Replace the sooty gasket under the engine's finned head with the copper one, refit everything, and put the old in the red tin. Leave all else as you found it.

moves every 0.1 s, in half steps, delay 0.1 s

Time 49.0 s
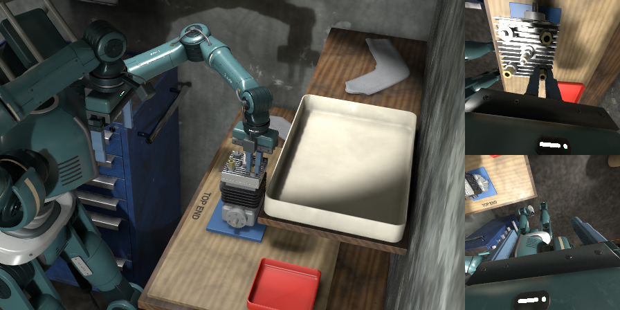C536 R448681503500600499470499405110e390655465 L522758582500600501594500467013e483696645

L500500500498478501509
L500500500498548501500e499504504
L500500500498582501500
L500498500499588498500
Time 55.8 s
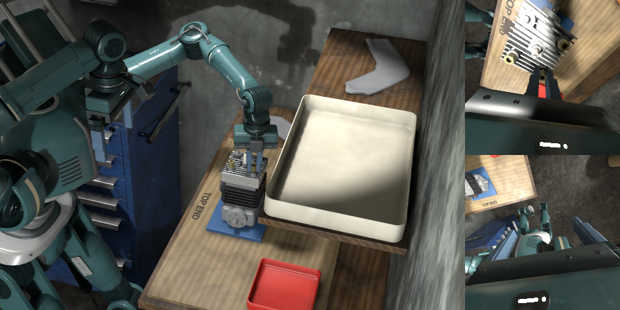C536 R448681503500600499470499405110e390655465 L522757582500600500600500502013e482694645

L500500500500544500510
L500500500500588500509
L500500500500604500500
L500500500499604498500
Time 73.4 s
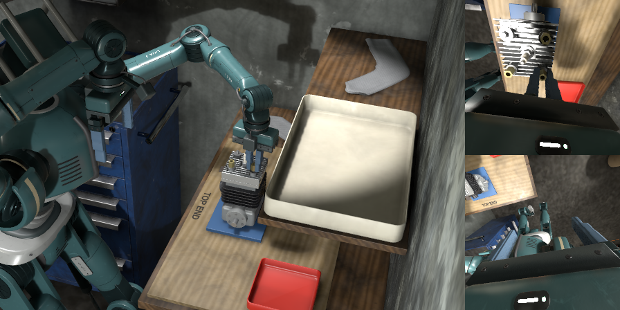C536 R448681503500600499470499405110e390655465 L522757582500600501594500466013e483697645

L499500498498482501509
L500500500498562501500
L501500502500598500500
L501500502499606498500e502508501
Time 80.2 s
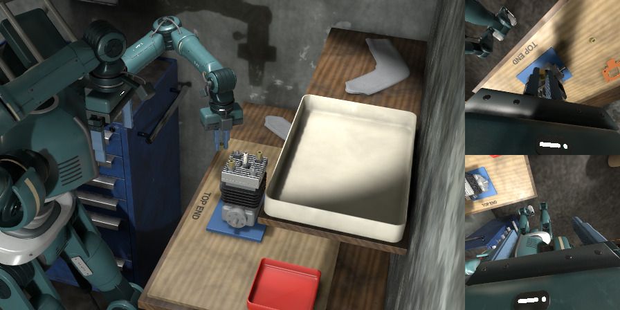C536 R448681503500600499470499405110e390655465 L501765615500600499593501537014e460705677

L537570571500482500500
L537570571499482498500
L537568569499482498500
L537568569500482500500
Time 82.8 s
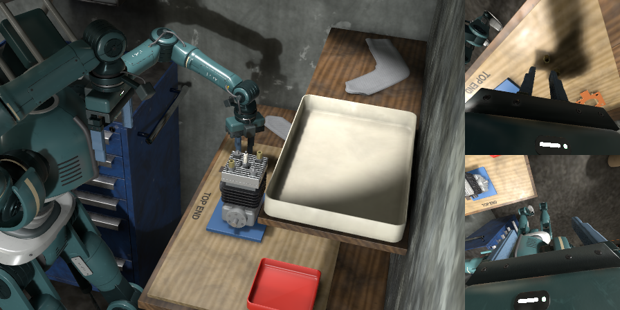C536 R448681503500600499470499405110e390655465 L518788644500600500596500529028e455716682

L489416443501592502500e515472488
L489416443501592502500
L492416444500592500500
L489420441500592500500
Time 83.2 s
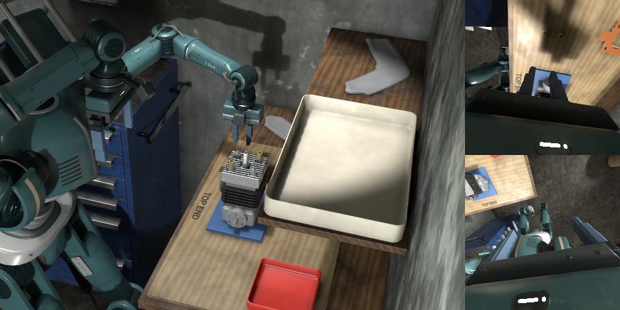C536 R448681503500600499470499405110e390655465 L516769632500600500592500461028e458711680

L489426435500592500500
L487434425502592499500e534460464
L486450415502592499500
L484468407500592500500
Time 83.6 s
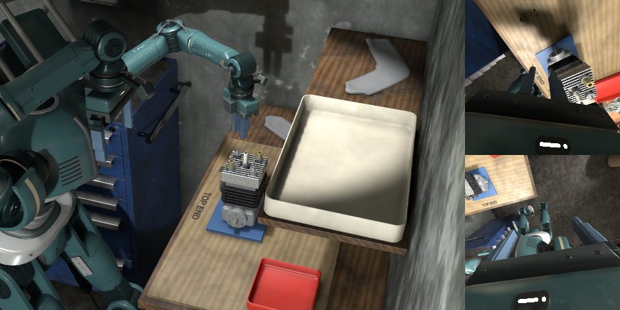C536 R448681503500600499470499405110e390655465 L513753617500600500545500411028e464705674

L482486401501592502500
L483496403500584500500
L485500413500552500500
L487500427e529480451
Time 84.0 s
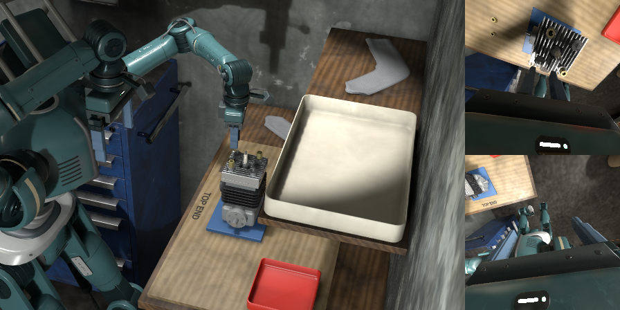C536 R448681503500600499470499405110e390655465 L509748596500600500479500402028e474699662

L491500459
hold
L500500500498500501500
hold
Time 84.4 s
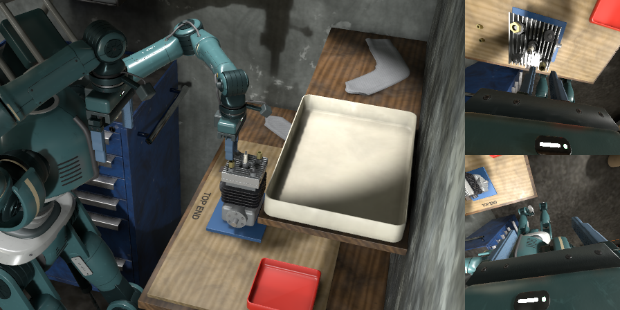C536 R448681503500600499470499405110e390655465 L507748586500600501471501404028e478697655

hold
L502524501
L502546501
L502546499
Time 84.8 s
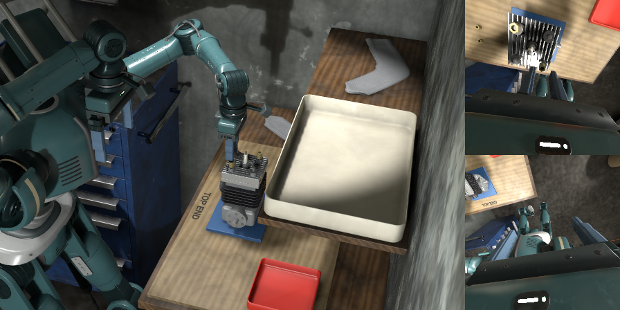C536 R448681503500600499470499405110e390655465 L508750586500600500471500404028e478698655

L500532500
L500516500
hold
hold
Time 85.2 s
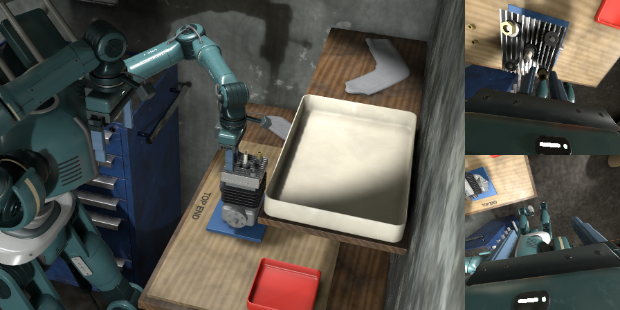C536 R448681503500600499470499405110e390655465 L508758587500600500471500404028e479701656

L500500500500500500472
hold
hold
hold
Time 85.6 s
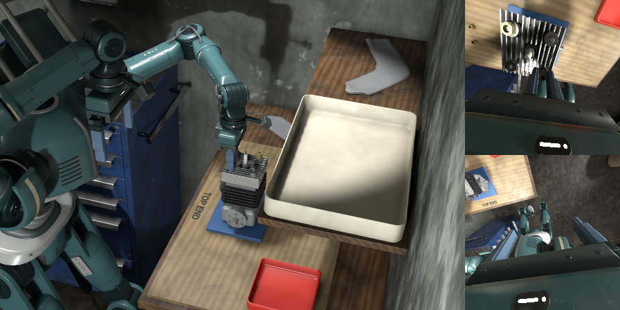C536 R448681503500600499470499405110e390655465 L508758586500600500471500404014e479701656

hold
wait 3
L500500500500454500500
L500500500500408500500e498488499
L500500500500392500500
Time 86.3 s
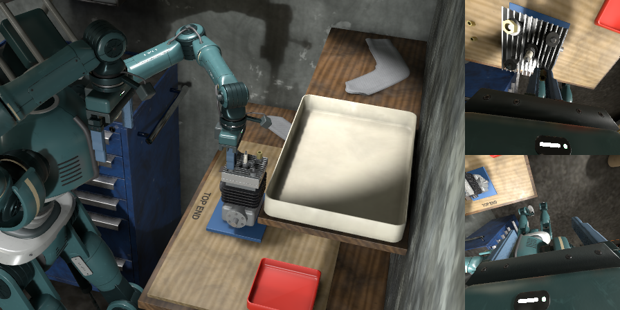C536 R448681503500600499470499405110e390655465 L508758587500600500484500401013e479701655

L500500500498392501500
L500500500498392501500e498492499
L500500500498392501500
L500500500498392501500e496488499
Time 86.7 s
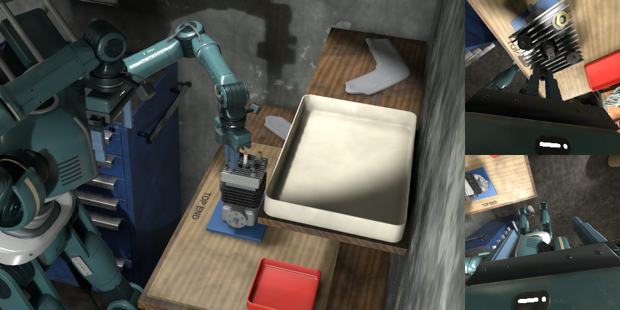C536 R448681503500600499470499405110e390655465 L508758587500600500561500420013e478698655

L500500500498392501500
L499500498498390501500
L501500498498390501500e496488501
L501500498496390501500
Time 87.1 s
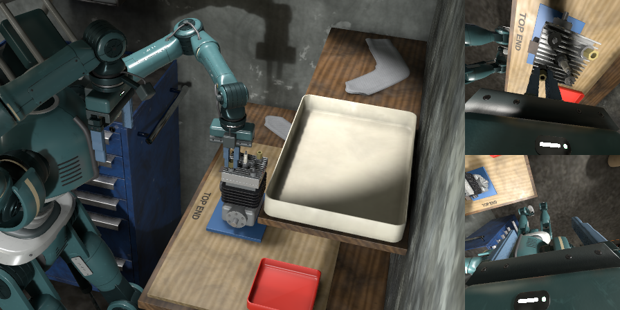C536 R448681503500600499470499405110e390655465 L508757587500600501599500490013e478696655

L502500499498392499500
L502500499498392499500e495486497
L502500499498390499500
L502500499498392499500
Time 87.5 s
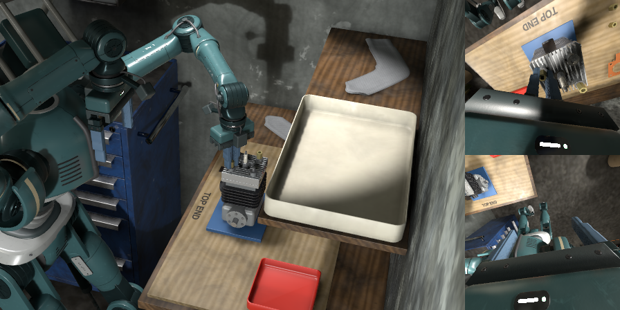C536 R448681503500600499470499405110e390655465 L507757587500600501575500566013e477693654

L502500499498392499500
L502500499498390499500e495484497
L502500499498392501500
L502500499498392501500
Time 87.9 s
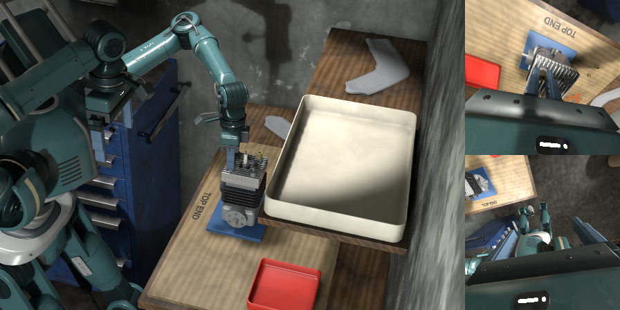C536 R448681503500600499470499405110e390655465 L507757587500600500503500600013e476690653

L502500499498390501500e495484495
L502500499498390501500
L502500501498392501500e498500501
L502500501498392501500
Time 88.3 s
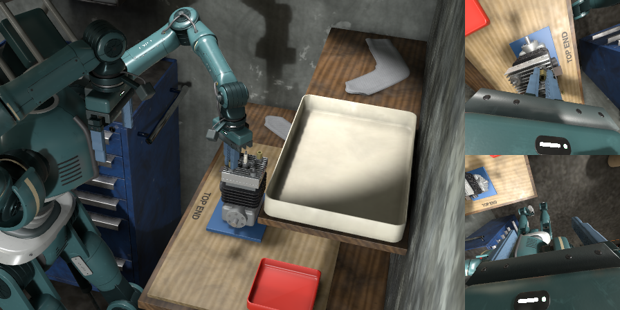C536 R448681503500600499470499405110e390655465 L507757586500600501429499570013e475687652

L502500501498406501510
L502500501498484499509
L502500501499566498500
L498500501500604500500
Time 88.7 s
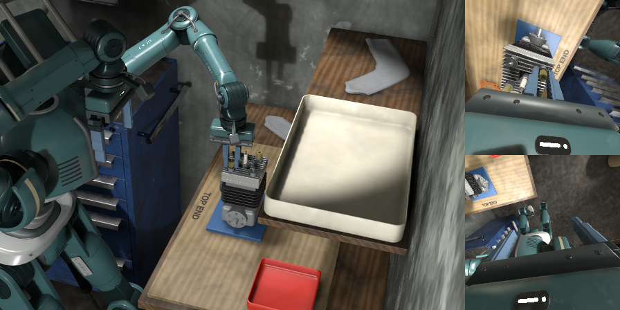C536 R448681503500600499470499405110e390655465 L508757587500600500403500525022e475687652

L498500499500610500500
L500500500500612500500
L500502500502612499500e503510503
L500500500500610500500
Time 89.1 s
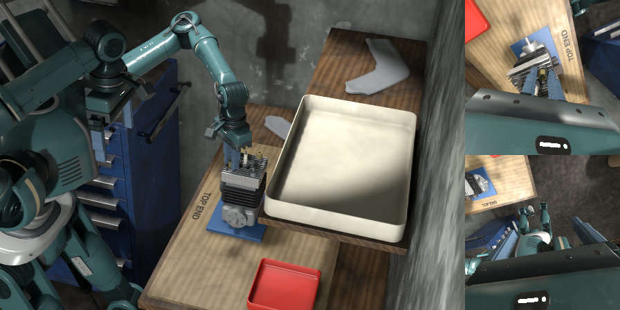C536 R448681503500600499470499405110e390655465 L508757587500600500451500587022e476691654

L500500500500610500500
L500500500499612498500
L500500500499612498500e502508501
L500500500502610499500
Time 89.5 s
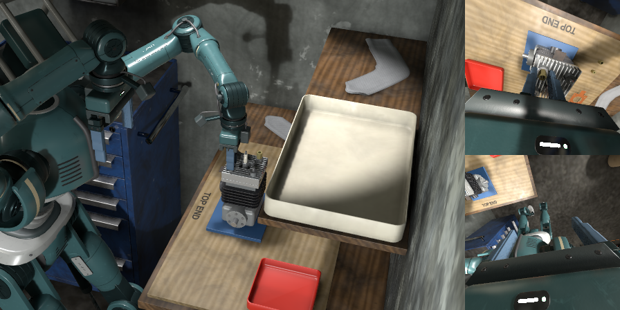C536 R448681503500600499470499405110e390655465 L508757587500600500532500595022e477694655

L500500500502612499500
L500500500500612500500
L500500500499612498500e501508504
L500500500499612498500
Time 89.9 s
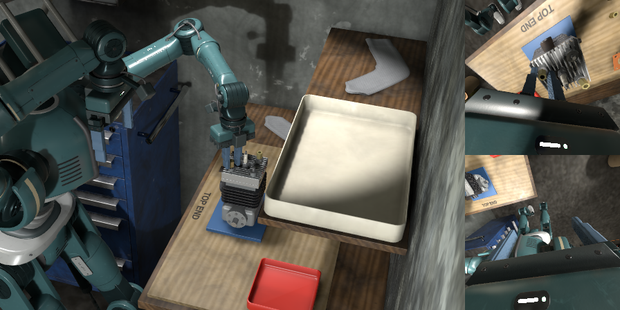C536 R448681503500600499470499405110e390655465 L508757586500600500592500540022e478697655

L500500500500610500500
L500502500502610499500e502508499
L500500500502610499500
L500498500500612500500
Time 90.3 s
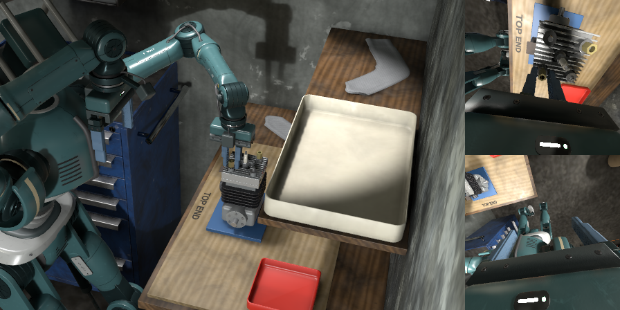C536 R448681503500600499470499405110e390655465 L508757587500600500591500459022e478699655

L500500500500610500500e501508504
L500502500499610498500
L500500500499612498500
L500500500502610499500e502506499
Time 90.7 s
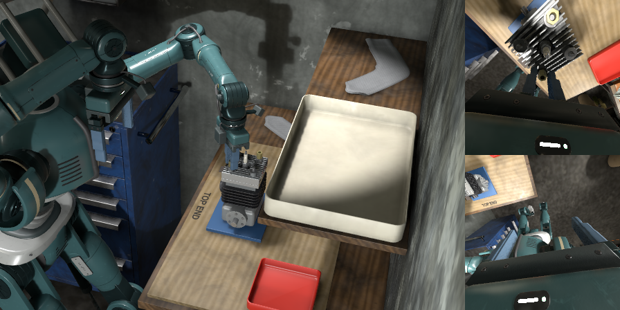C536 R448681503500600499470499405110e390655465 L508757587500600500530500405022e479701656

L500500500502610499500
L500500500502610499500
L500500500500598500478
L500500500500520500500e500498500
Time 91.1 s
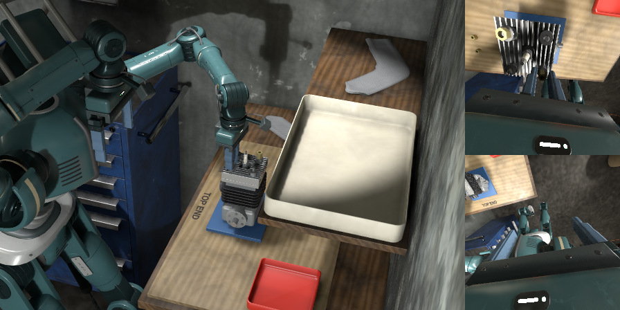C536 R448681503500600499470499405110e390655465 L508757587500600500450500413022e479703656

L500500500500434500500
L500500500500396500500
L500500500500390500500e498488499
L500500500498388501500
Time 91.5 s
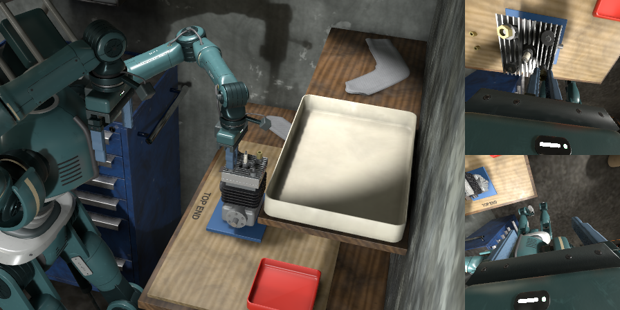C536 R448681503500600499470499405110e390655465 L508757587500600500473500404013e479702656

L500500500498388501500
L500500500498388501500e498490499
L500500500498388501500
L500500500498390501500
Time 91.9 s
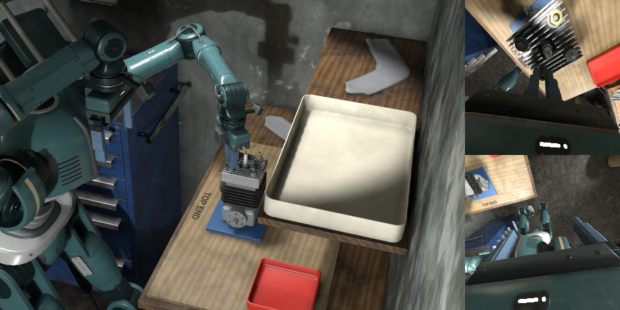C536 R448681503500600499470499405110e390655465 L508757587500600501554500416013e479700655

L500500500498388501500e496490501
L500500500496388501500
L502500499496388501500
L502500499498388501500e494486502
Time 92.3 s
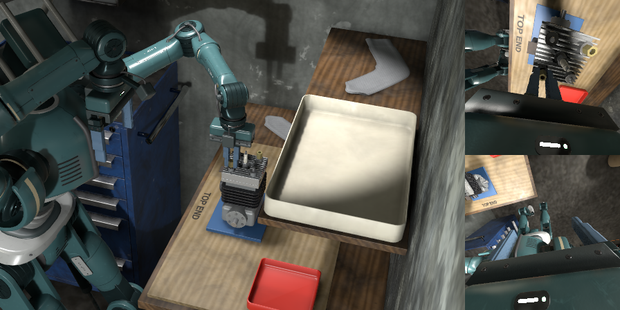C536 R448681503500600499470499405110e390655465 L508757587500600501599500483013e478698655

L502500499498388499500
L502500499498388499500
L502500499498390501500
L502500499498390501500e496488499
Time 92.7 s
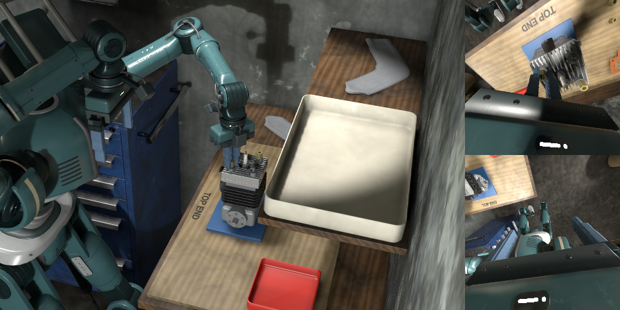C536 R448681503500600499470499405110e390655465 L507757587500600501578500562013e478695655

L502500499498388499500
L502500499498388499500
L502500499498390501500e495484497
L502500499498390501500
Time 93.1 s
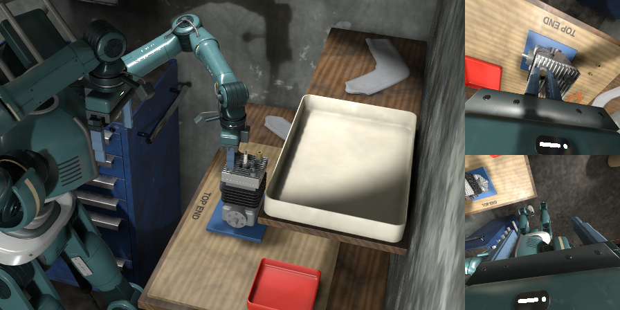C536 R448681503500600499470499405110e390655465 L507757587500600500506500600013e477693654

L502500499498388501500
L502500499498388501500
L502500499498390501500
L502500499498390501500e493480496
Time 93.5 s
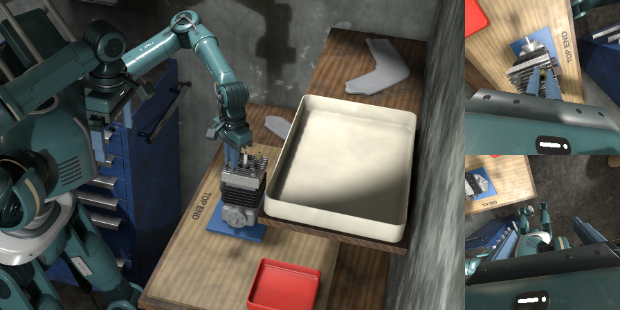C536 R448681503500600499470499405110e390655465 L507757587500600501430499571013e476690653

L502500501498396499500
L502500501498434499500
hold
hold
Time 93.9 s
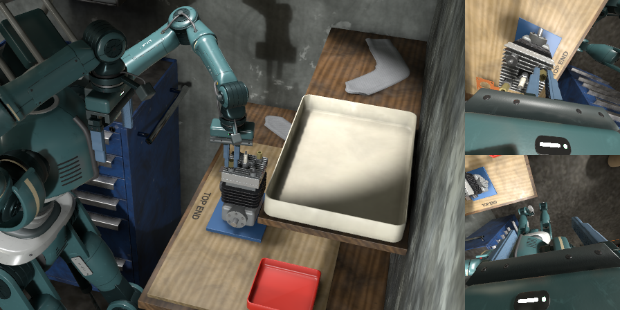C536 R448681503500600499470499405110e390655465 L508757586500600500401500510013e475687652

hold
L502500499499546498510
L502500499499594498509
L501500502500612500500
